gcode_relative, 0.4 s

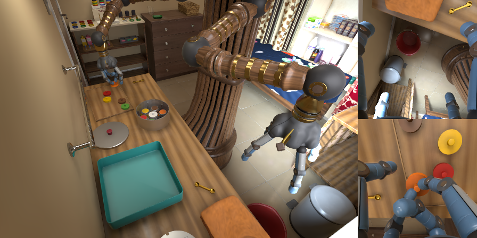R 559 -421 95, -4 13 -99, 34 -93 -14, 19, tips 0 -64 179, 15 -1 179, 0 -26 113, -14 0 179. L 557 674 284, 0 0 -100, 70 -71 0, 195, tips 0 110 179, 110 0 179, 0 -110 179, -110 0 179. Base. Camera 1066 709 798, -53 -52 -67, -71 71 1

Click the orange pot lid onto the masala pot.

T1 G91 G1 X-1.9 Y15.5 Z9.3 A0.0 B0.0 C2.0 S19.1
